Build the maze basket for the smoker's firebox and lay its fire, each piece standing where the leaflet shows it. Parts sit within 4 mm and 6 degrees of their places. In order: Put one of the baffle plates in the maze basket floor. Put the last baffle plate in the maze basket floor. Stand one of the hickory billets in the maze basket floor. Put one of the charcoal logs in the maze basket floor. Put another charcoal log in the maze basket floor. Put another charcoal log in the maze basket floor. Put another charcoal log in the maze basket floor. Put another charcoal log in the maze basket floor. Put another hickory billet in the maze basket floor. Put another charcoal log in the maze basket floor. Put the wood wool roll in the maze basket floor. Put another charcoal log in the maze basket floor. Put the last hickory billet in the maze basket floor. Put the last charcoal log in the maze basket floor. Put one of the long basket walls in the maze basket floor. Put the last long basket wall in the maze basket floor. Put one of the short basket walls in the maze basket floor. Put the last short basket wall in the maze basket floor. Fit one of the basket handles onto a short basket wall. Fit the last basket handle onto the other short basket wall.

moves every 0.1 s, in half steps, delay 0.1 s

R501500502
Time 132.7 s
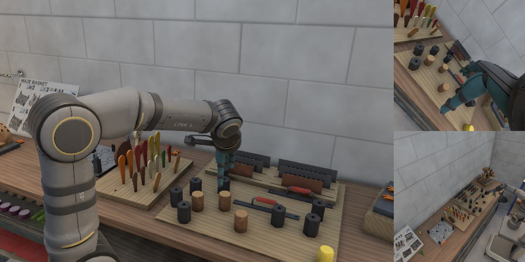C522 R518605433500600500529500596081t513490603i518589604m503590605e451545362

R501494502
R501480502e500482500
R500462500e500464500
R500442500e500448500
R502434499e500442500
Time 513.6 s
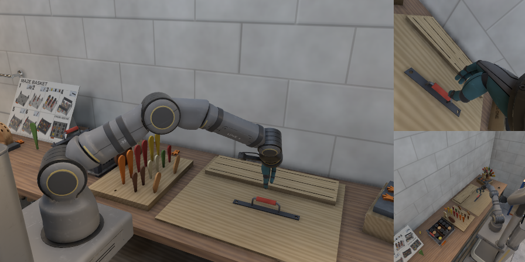C522 R557639475500600500542500591029t513519604i518560605m504560605e477564434

hold
hold
hold
hold
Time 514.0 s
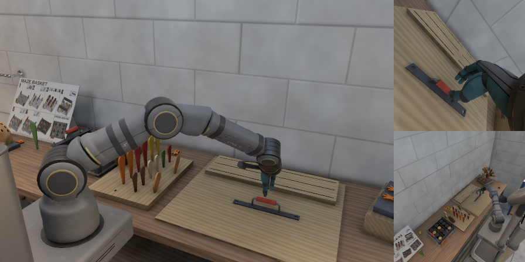C522 R557645475500600500542500591029t513519604i518560605m504560605e479567433

hold
R498514501
R499528503
R499544503
R499548503t500503500i500497500m500497500
R498544501t500505500i500495500m500495500
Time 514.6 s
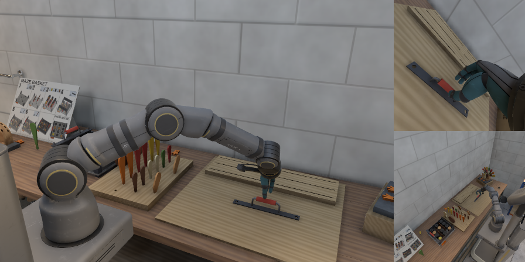C522 R557649476500600500542500591028t513519604i518560605m504560605e480570434

R500536500i500495500m500495500
R500524500t500504500i500495500m500495500
Rt500503500i500495500m500495500
Rt500503500i500495500m500495500
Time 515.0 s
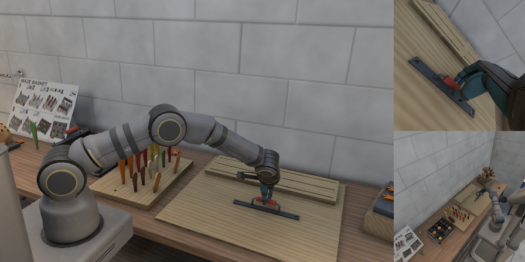C522 R557654476500600500542500591018t513524604i518554605m504554606e481572433

Rt500501500i500495500m500494500
Rt500498500i500495500m500494500
Ri500494500m500499499
Rt500505499i500498499m500499499
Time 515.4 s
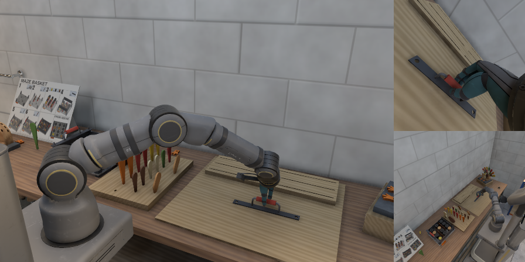C522 R557655476500600500542500591013t513523604i518549606m504548606e481572433

Rt501512497i499497498m500499498
R500496500t501516496i499495497m500496498
R500476500t501513496
R500450500t501511497i500493497m500495498
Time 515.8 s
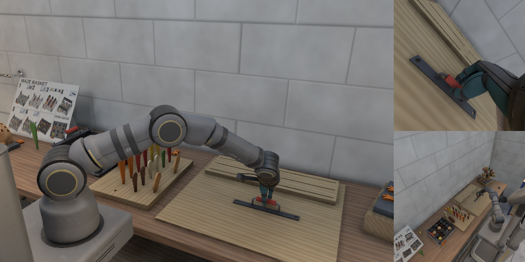C522 R557655476500600500542500591010t513527604i517549605m504549605e481572433

R500418500i500492497
R500390500500498500500t500510497
R498368501500494500500
R498352501500488500500
